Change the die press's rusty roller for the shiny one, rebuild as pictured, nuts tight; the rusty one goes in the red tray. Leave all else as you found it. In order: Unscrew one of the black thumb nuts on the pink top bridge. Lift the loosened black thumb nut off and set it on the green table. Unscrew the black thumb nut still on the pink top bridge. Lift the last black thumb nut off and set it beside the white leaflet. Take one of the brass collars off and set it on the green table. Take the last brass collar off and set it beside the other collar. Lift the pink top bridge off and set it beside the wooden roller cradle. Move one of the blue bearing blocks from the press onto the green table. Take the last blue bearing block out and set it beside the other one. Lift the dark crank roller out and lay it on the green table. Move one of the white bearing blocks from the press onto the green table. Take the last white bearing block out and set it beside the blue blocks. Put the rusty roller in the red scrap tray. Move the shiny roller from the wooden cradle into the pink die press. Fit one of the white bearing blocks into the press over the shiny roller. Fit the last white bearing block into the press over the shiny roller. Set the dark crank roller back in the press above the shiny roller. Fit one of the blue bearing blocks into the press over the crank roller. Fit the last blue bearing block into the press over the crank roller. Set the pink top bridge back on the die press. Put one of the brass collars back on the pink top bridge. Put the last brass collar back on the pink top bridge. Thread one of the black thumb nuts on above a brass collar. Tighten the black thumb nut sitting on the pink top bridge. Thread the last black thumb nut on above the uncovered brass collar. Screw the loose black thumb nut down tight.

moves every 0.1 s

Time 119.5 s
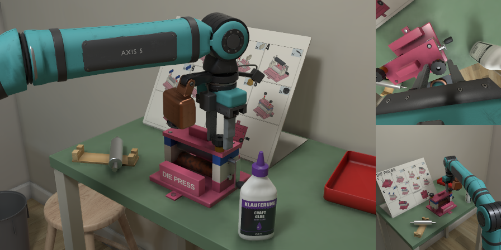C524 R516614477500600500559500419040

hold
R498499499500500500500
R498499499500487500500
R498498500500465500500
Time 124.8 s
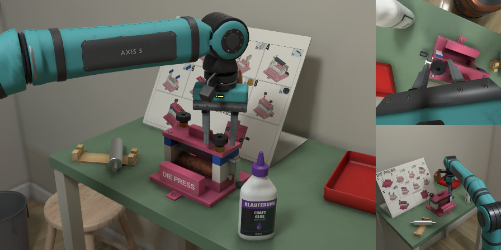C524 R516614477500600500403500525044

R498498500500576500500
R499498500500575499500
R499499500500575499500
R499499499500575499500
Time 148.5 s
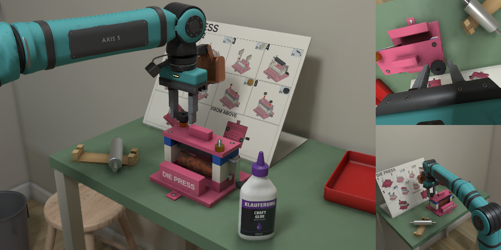C524 R496614510500600500429500570044

R499499500500575500500
R499499500500575500500
R498498500500576500500
R498498499500576500500
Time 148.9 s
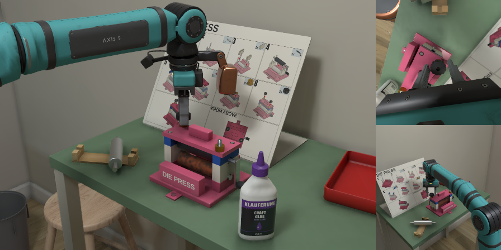C524 R496615510500600500504500600044

R498498499500576500500
R499499499499576500500
R499499500499576500500
R499499500499576500500
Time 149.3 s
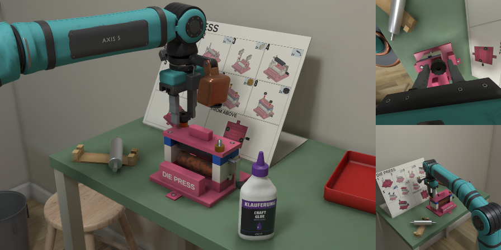C524 R496615510500600500577500564044

R498499500500576500500
R498498499500576500500
R498498499500576500500
R499498499500575500500
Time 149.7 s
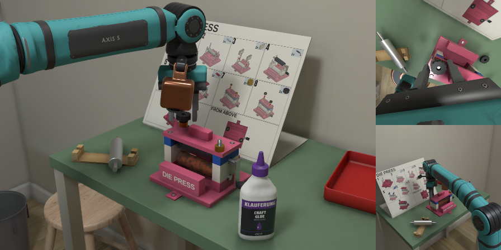C524 R496614510500600500599500486044

R499499500500572500500
R499499500500552500500
R499499500500530500500
hold
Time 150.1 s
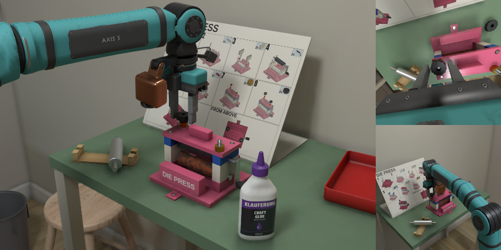C524 R496615510500600500577500436044

R499498499500503500482
hold
hold
hold
R498499500500496500500
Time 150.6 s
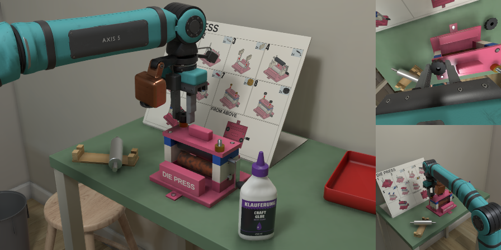C524 R496615510500600500576500435034

R498498500500477500500
R498498500500454500500
R498498500500436500500
R498498499500428500500
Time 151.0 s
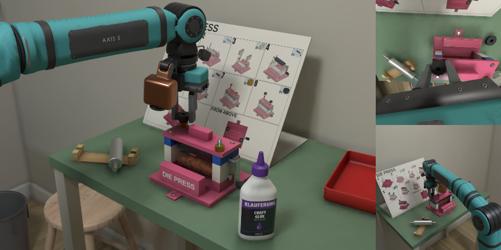C524 R496615510500600500595500467034

R498498499500425500500
R498498499500424500500
R498498499500424500500
R498498499500424500500
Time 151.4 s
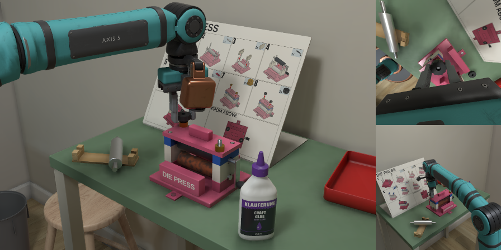C524 R496614510500600500588500547034

R498498500500424500500
R498498500500424500500
R498498500500424500500
R498498500500424500500
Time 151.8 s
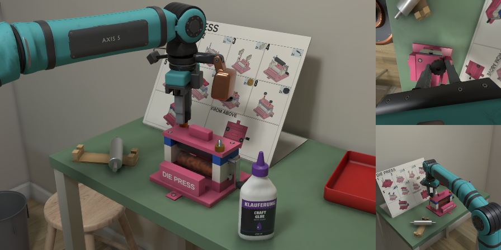C524 R496614510500600500524500597034

R498498499500424500500
R498498499500424500500
R498498499500424500500
R498498500500425500500
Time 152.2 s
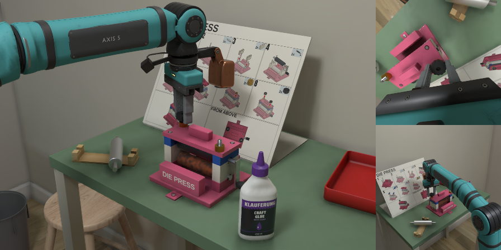C524 R496614510500600500444500583034

R498498500500425500500
R498498500500424500500
R498498500500424500500
R498498500500424500500
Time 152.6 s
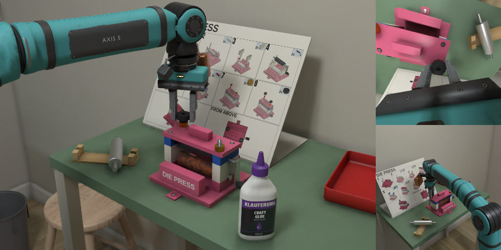C524 R496614510500600500401500514034

R498498500500424500500
R498498500500424500500
R498498500500424500500
R498498500500424500500
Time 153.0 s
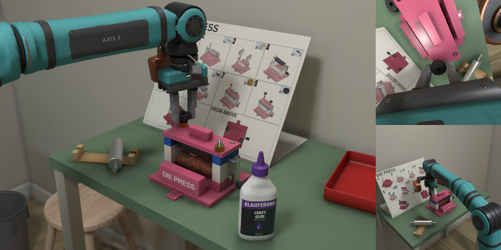C524 R496614510500600500423500436034

R498498500500424500500
R498498500500424500500
R498498500500424500500
R498498500500428500500
